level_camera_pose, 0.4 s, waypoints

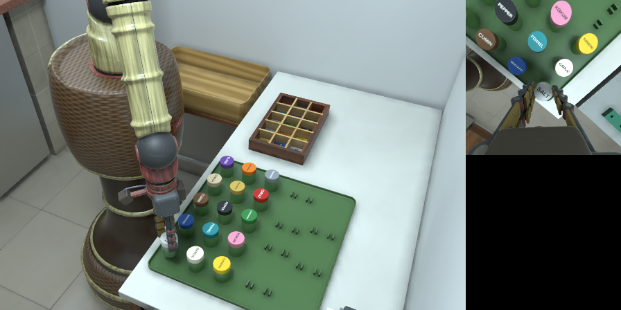R -148 880 696, 0 100 0, 35 0 -94, 40. Camera 1702, 0 66 75, 100 0 0
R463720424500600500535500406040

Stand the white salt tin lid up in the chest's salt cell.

R472706434500600500535500406036
